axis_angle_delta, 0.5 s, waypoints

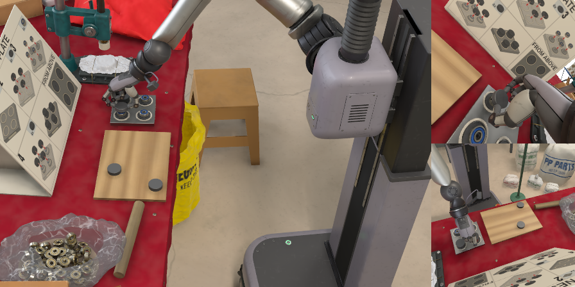R 571 -238 35, 1 11 -99, 98 -19 -1, 19, tips 14 17 91, 14 60 91, 5 38 53, -9 35 47. Base. Camera 586 1229 1322, -13 -71 -70, -99 14 4

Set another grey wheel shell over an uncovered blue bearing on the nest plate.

position: 0.1 0.3 -1.0; rotation: 0.98 -0.19 -0.03 1.0; gripper: 0.4; thumb: 0.0 0.6 -0.1; index: 0.1 -0.7 -0.2; middle: 0.0 0.0 0.0; ring: 0.0 0.0 0.0
base: 0.0 0.0 0.0
